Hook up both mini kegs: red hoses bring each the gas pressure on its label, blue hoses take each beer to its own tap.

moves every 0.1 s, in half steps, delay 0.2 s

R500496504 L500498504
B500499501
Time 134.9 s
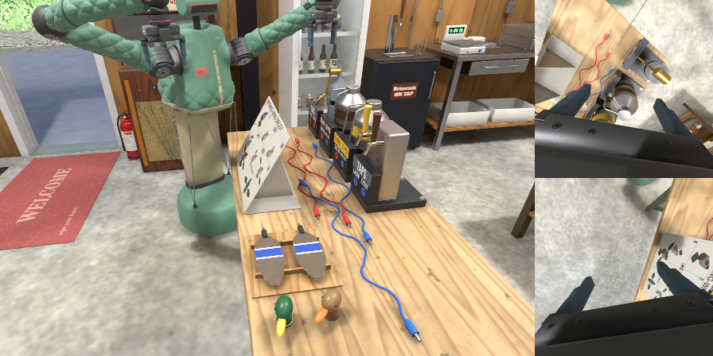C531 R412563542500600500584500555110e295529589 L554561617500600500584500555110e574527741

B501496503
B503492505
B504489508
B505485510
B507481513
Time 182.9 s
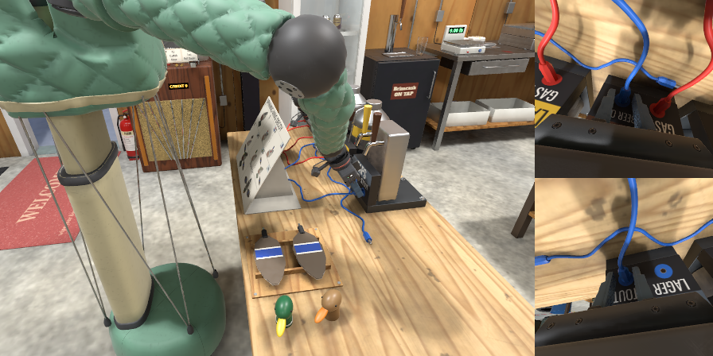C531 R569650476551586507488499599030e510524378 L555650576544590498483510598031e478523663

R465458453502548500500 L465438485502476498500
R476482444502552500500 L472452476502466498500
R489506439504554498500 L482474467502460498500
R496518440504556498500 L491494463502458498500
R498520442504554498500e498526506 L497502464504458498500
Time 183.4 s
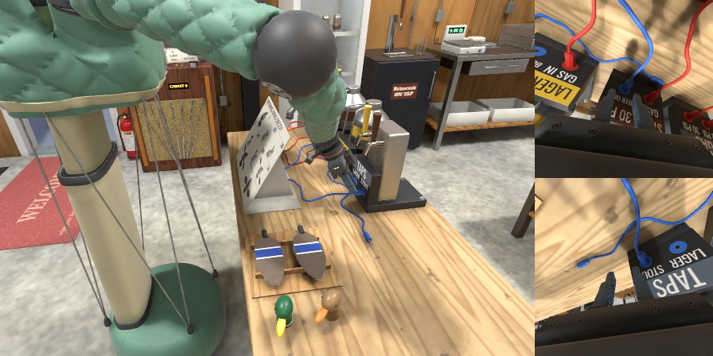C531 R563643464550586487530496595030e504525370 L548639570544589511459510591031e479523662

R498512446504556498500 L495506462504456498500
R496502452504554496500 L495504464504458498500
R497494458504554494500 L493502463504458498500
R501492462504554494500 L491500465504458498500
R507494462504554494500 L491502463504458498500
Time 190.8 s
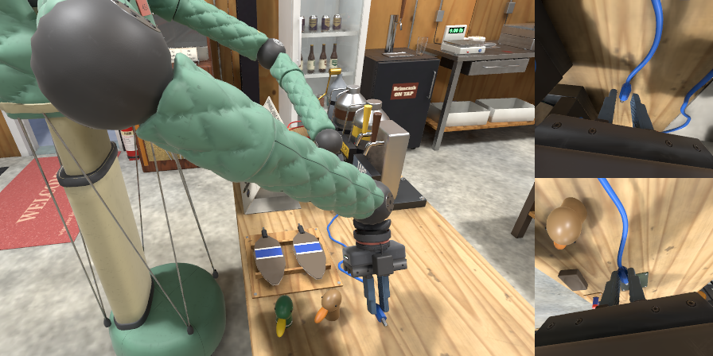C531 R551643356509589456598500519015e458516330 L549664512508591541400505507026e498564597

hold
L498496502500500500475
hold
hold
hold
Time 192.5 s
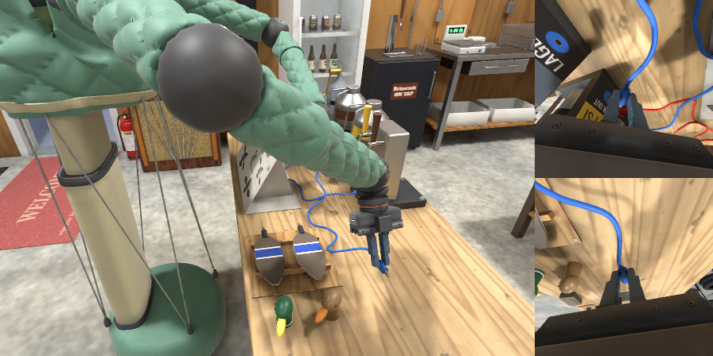C531 R563647396514588455596498527015e482525347 L553645520532591527420511559016e501544616

R494494606502486496500e547520548 L505498516494552496500
R492494608502482496500e548516550 L505506512494554496500
R494492608502478496500e544518549 L503512510494554496500
R494492610502472494500e542516549 L501516508494552496500
R492492608502462494500 L502518506494544498500
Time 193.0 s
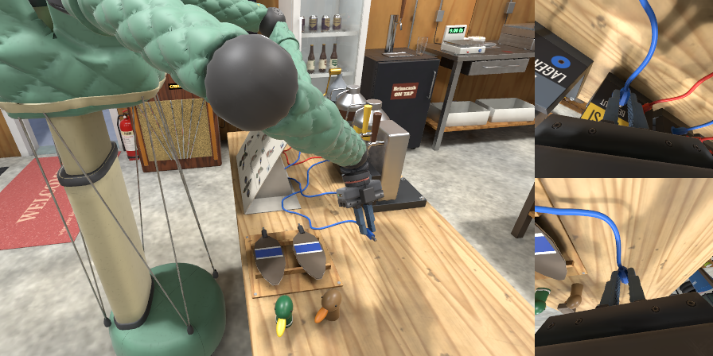C531 R563646426524588459591494541015e493528358 L555646524544590503460517590016e498537629

R494490610504454494500 L502518506494534498500
R494488604504450494500 L502518504496518498500
R495488598504446494500 L500522502500506500500
R495488594506442496500e526494530 L498514500
R495490590506442496500 L498504502500500500500
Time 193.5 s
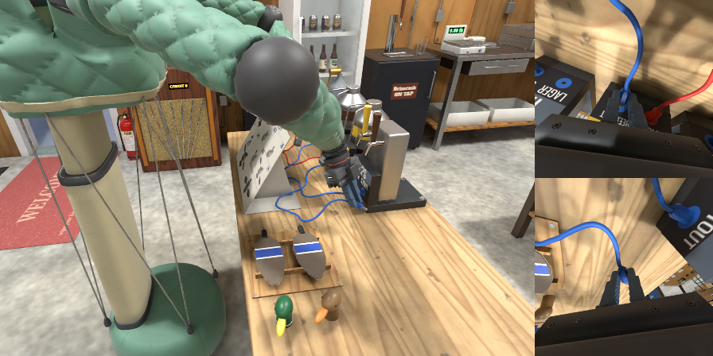C531 R562644454543587477565488576015e499530366 L556652525545589488485521597016e496537633

R494494584506446496500
R494500584506444498500
R496504580506444498500
R496510574506446498500e526494532
R495512564506452498500e527494536
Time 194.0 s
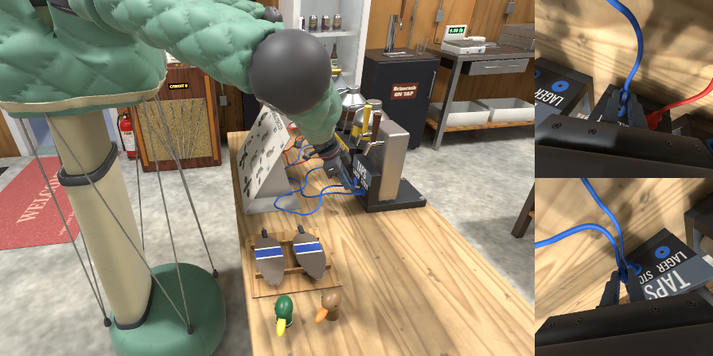C531 R561644478549587508515482597015e504528371 L556653525545589488485521597016e496537633

R496514554504460498500
R495516540504474500500
R496520526502490500500
R497522518
R497520516
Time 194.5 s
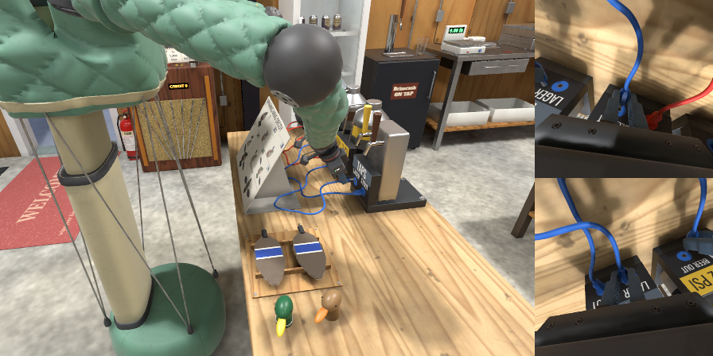C531 R561649491545586526485479597015e509528377 L556653525545589488485521597016e496537633

R497512510
hold
hold
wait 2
R508494503 L508494503
R518492505500500502500 L518492503
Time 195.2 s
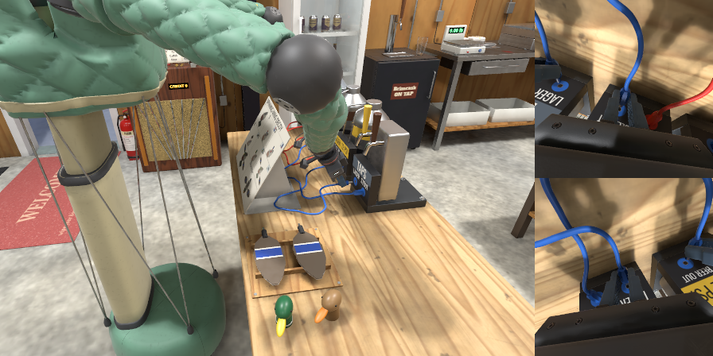C531 R561653493545586526485479597015e509531380 L556653525545589488485521597016e496537633

R520494505 L522494504500502502500
R518496505 L518496505
L510496505
R504496502 L506496502
hold
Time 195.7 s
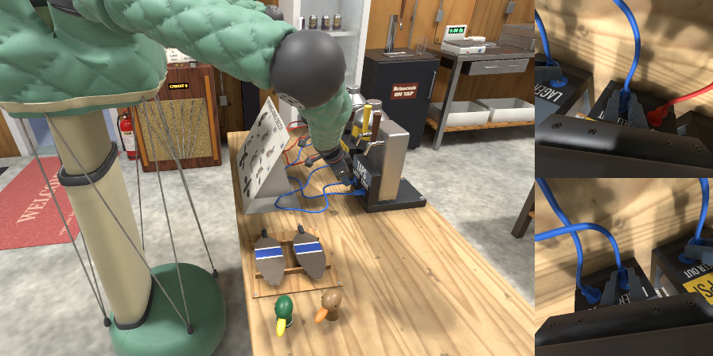C531 R565652493543586526485479597015e511529382 L560653526543589488485520597016e497535632

hold
R512496503 L512496503
R520496505 L522496506
R526496506498500498500 L528496506
R528496506e518496529 L530496506
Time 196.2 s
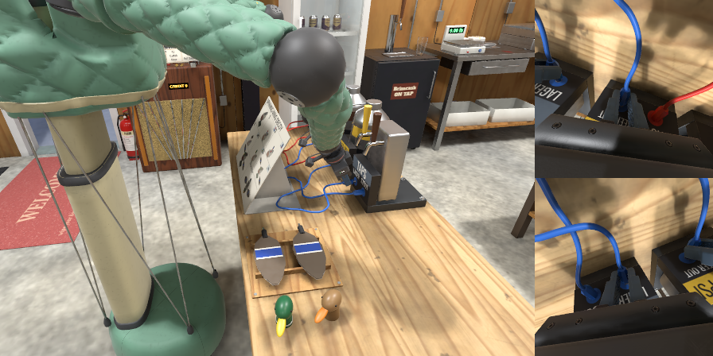C531 R566652494543586526485479597015e512529383 L561653526542590488485520597016e498535631

R534498507e516496527 L536496507
R540498507 L542496507
R536498507
L536498507
hold
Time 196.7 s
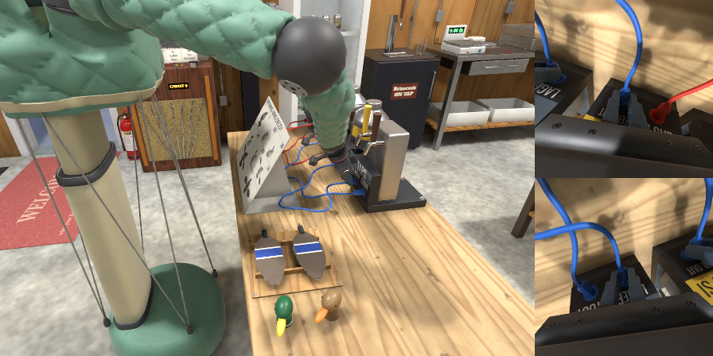C531 R568652494541588525485480597015e514526386 L563653526540591488485520597016e499534629

hold
R514496505 L516496503
R500498502503502492515 L502496502501498490515
R498498502503502492500 L498496500
R498496504
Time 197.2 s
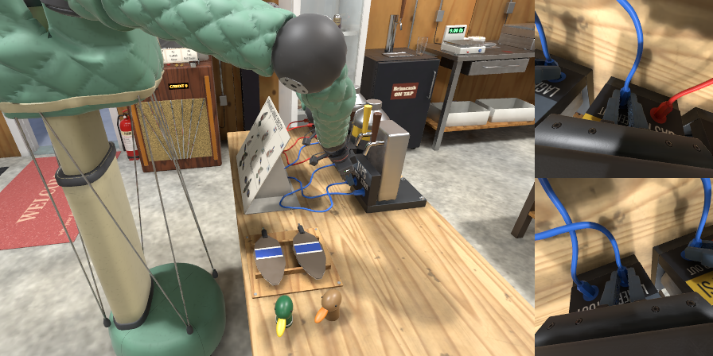C531 R568652494541588525484480597015e514527385 L563653526541590488485520597015e498535630

R492496503
hold
hold
R492490499 L492492501
R482474499 L484474501
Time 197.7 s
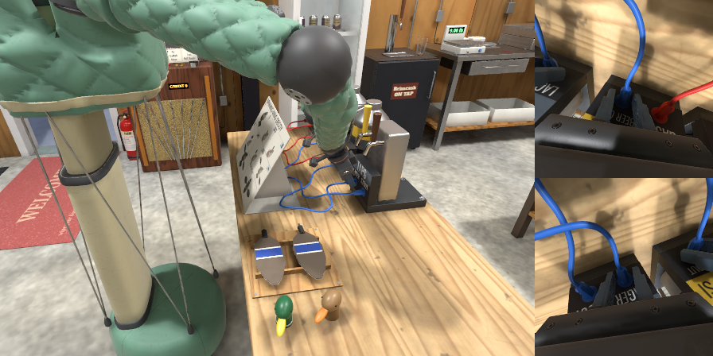C531 R568652494544586526485479597030e512528383 L564652526544589488485520597030e498535631

R468452494 L474452500
R466436475496500502500 L466430503502500502500
R472430450492500503500e491440465 L463416509504500504500e507442517
R487432431490500503500e487430461 L470408520508500507500
R496442419490498505500e473452454 L478410530511502511500
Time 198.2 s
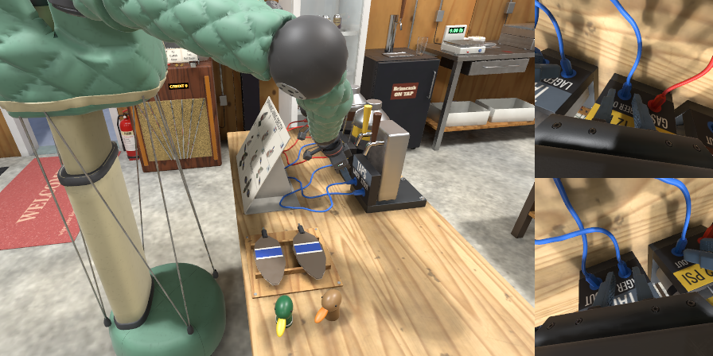C531 R562641489543587524485481597030e508519374 L558641526543589489485519597030e497526637

R496444417489498507500e464468449 L482410533511502513500
R492442419490500505500 L479412535509500513500
R484436425490500505500 L473414536509500511500
R473430430488500505500 L465412538509502509500
R465430435490500503500 L457414539507500509500
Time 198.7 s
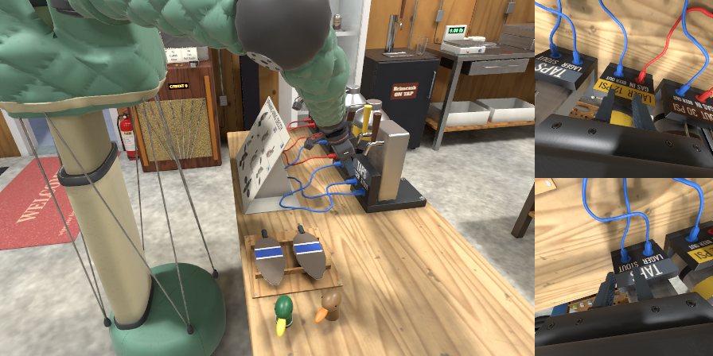C531 R560625467539591516485489598030e496506357 L552617534535594497484509598030e496505644

R463430437492500503500e442482446 L453418537506500506500
R463430437492500505500e440488447 L451422534506500506500
R462434439492500505500 L452426530506500506500
R472446452492500503500 L460440525
R478460466 L470458520504500502500
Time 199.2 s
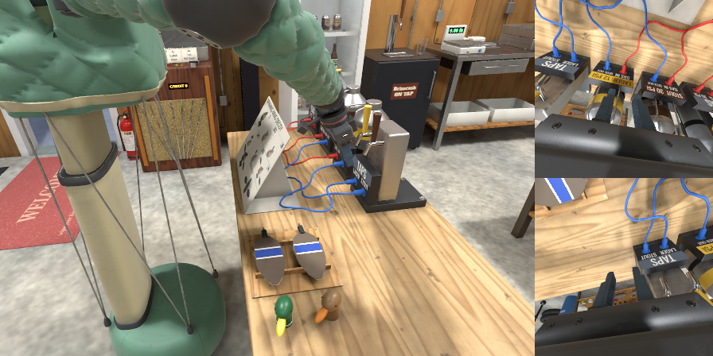C531 R551606449535593508485497599030e478499341 L540594544529596503484502599030e489489654

R489480485498500502500 L485480511
hold
R500498502
hold
hold
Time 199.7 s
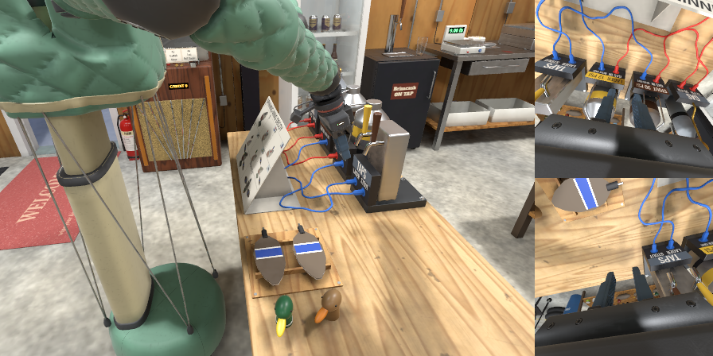C531 R547599442534594506484500599030e473497337 L535587547528596505485500599030e486486656

hold
R494494502 L494494502
R494494502 L492494501
hold
hold
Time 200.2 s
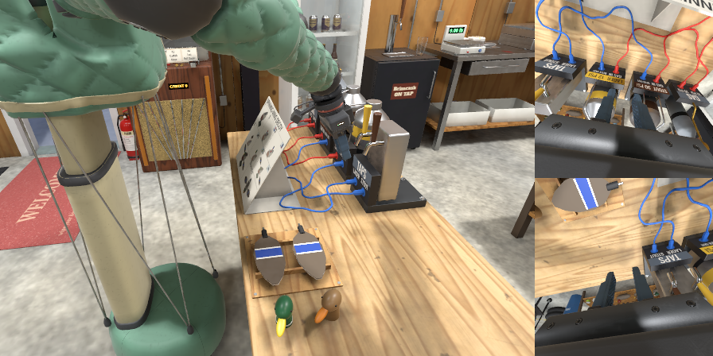C531 R547599442534594506485500599030e472497337 L535587547528596505485500599030e486486656

hold
hold
hold
hold
hold
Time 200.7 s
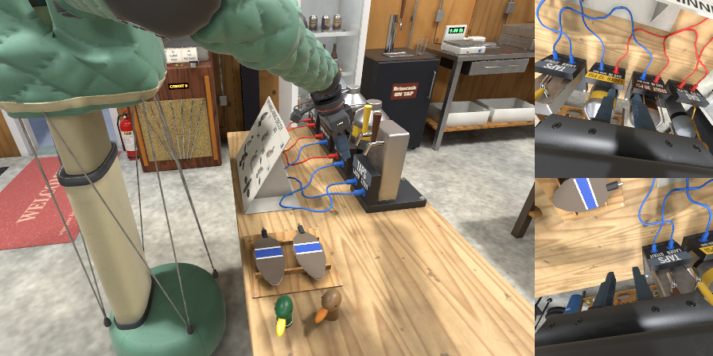C531 R547599442534594506485500599030e472497337 L535587547528596505485500599030e486486656

hold
hold
hold
hold
hold
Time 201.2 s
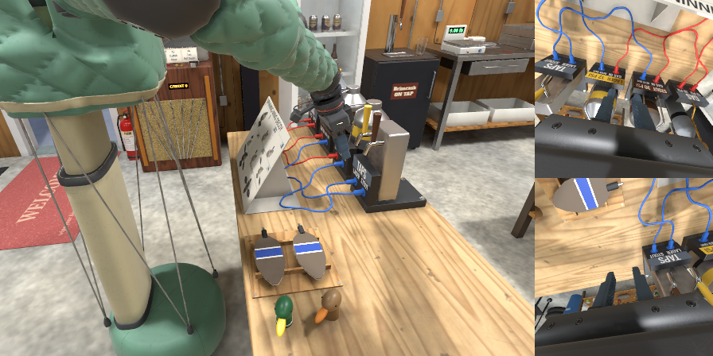C531 R547599442534594506485500599030e472497337 L535587547528596505485500599030e486486656

hold
hold
hold
hold
hold
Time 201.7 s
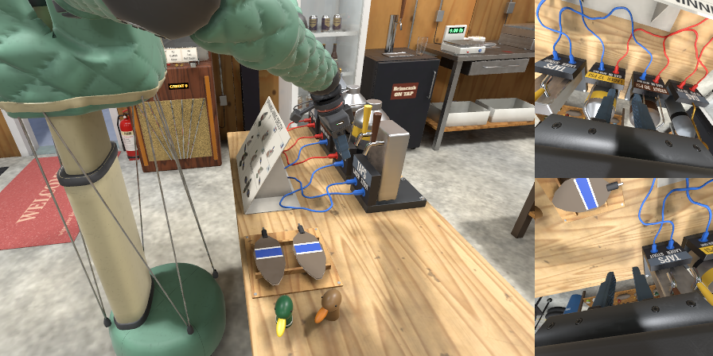C531 R547599442534594506485500599030e472497337 L535587547528596505485500599030e486486656

done
